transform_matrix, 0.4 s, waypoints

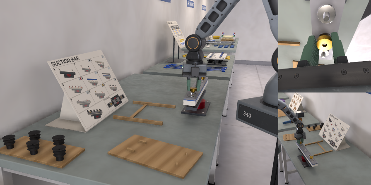R 257 -277 137, 0 0 -100, -85 52 0, 27. Base. Camera 927 611 416, -41 -87 -27, -91 42 0
matrix: -0.521 -0.853 -0.001 0.257 -0.853 0.521 0.001 -0.277 0.000 0.001 -1.000 0.137; gripper: 0.027
base: 0.000 0.000 0.000

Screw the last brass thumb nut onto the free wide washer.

matrix: -0.988 -0.152 -0.001 0.257 -0.152 0.988 0.001 -0.277 0.001 0.001 -1.000 0.138; gripper: 0.021
